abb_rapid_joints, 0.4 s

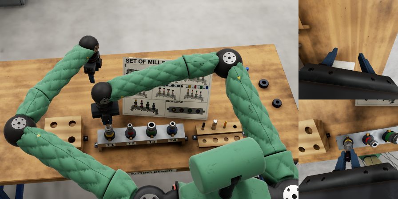R joints 107 -12 -93 92 -74 83 97, 500 408 1002, 0 0 -100, 10 -99 0, 15. L joints 110 61 -111 95 -81 85 108, 802 477 952, 0 0 -100, 97 -23 0, 65. Torso joints 567. Base. Camera -387 272 2426, 57 -3 -82, -5 -100 0
T_ROB_R: MoveAbsJ [107.1,-12.3,-92.8,92.3,-73.9,82.9,97.4], vmax, fine, tool0;
T_ROB_R: g_MoveTo 15.4;
T_ROB_L: MoveAbsJ [109.8,61.4,-111.0,95.0,-81.5,85.2,108.2], vmax, fine, tool0;
T_ROB_L: g_MoveTo 65.4;
Set_torso [566.6];
Set_base [0.0,0.0,0.0];

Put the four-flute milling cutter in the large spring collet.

T_ROB_R: MoveAbsJ [106.6,-12.4,-93.5,92.5,-74.4,82.3,97.5], vmax, fine, tool0;
T_ROB_R: g_MoveTo 0.0;
Set_base [0.0,-0.1,0.0];
